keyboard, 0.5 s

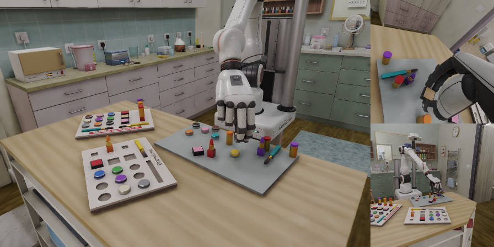R 161 344 690, 0 100 0, 2 0 -100, 29, tips 21 40 176, 34 91 178, 9 91 178, -14 61 80, -31 60 72. Base. Camera 421, -1 40 91, 100 3 0

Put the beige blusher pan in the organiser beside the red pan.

> a102 r25 s12 q6 x15
